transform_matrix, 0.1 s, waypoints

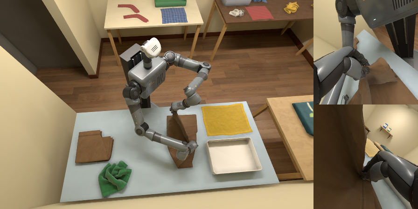R 640 -121 27, 7 27 -96, 24 93 28, 0, tips 16 38 125, 24 52 125, 6 51 126, -13 48 121. L 381 -58 273, 0 -1 -100, 75 66 -1, 0, tips 18 -44 121, 25 -59 125, 6 -57 124, -13 -52 121. Base. Camera 606 -540 1329, -31 35 -88, 76 65 0
right matrix: -0.968 0.238 0.074 0.640 0.249 0.929 0.274 -0.121 -0.004 0.284 -0.959 0.027; gripper: 0.000; thumb: 0.016 0.038 0.125; index: 0.024 0.052 0.125; middle: 0.006 0.051 0.126; ring: -0.013 0.048 0.121
left matrix: -0.660 0.751 -0.004 0.381 0.751 0.660 -0.005 -0.058 -0.002 -0.006 -1.000 0.273; gripper: 0.000; thumb: 0.018 -0.044 0.121; index: 0.025 -0.059 0.125; middle: 0.006 -0.057 0.124; ring: -0.013 -0.052 0.121
base: 0.000 0.000 0.000

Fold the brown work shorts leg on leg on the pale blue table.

right matrix: -0.968 0.239 0.069 0.640 0.249 0.931 0.268 -0.123 0.000 0.277 -0.961 0.029; thumb: 0.022 0.078 0.105; index: 0.022 0.028 0.114; middle: 0.006 0.040 0.119; ring: -0.013 0.048 0.120
left matrix: -0.653 0.757 -0.004 0.381 0.757 0.653 -0.006 -0.059 -0.002 -0.007 -1.000 0.273; thumb: 0.021 -0.066 0.109; index: 0.023 -0.039 0.117; middle: 0.006 -0.049 0.120
base: 0.000 0.000 0.001
